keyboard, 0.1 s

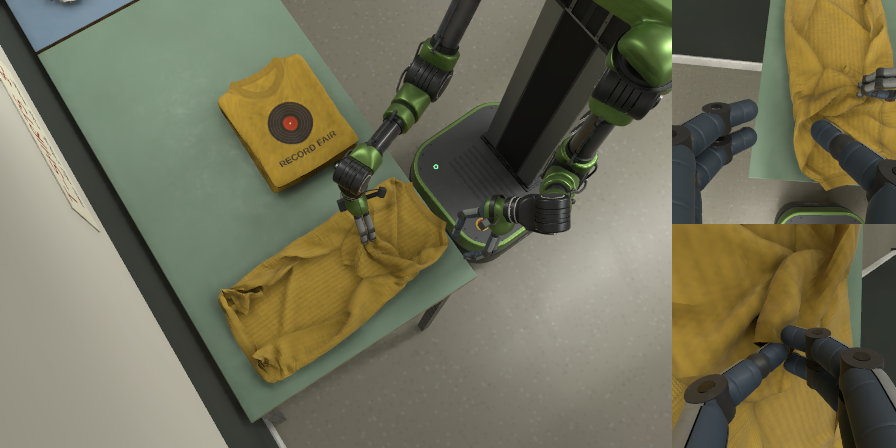R 58 1858 538, 26 73 -63, 28 -68 -68, 0, tips 0 -6 147, 12 6 148, -12 6 148. L 282 1647 460, -56 74 -36, -54 0 84, 39, tips 0 29 145, 12 -27 147, -12 -28 147. Base. Camera 2715, -1 96 29, 100 1 0

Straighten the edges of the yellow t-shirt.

R> a1 f4 w1 i1
